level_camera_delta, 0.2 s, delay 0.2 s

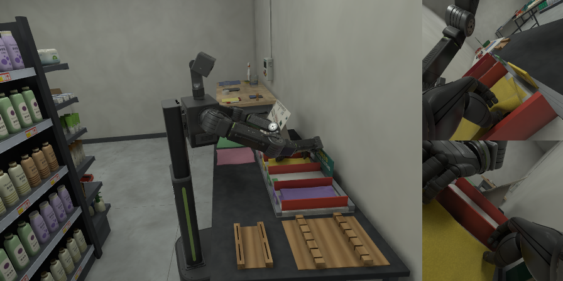R 491 727 1450, 0 96 29, 2 -29 96, 14, tips 13 26 104, 18 53 105, 3 53 105, -11 53 102, -23 55 92. L 327 729 1443, -1 98 -21, 2 21 98, 15, tips 13 -25 104, 17 -52 105, 3 -53 105, -11 -53 102, -23 -55 92. Base. Camera 782, -4 37 93, 100 10 0

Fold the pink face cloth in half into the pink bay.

R500482498500500500501t500499501i500500500m500501500r500500499l500500500 L501483508500500500501t500500500i500500500m500500500r500501500l500500500 B500500500
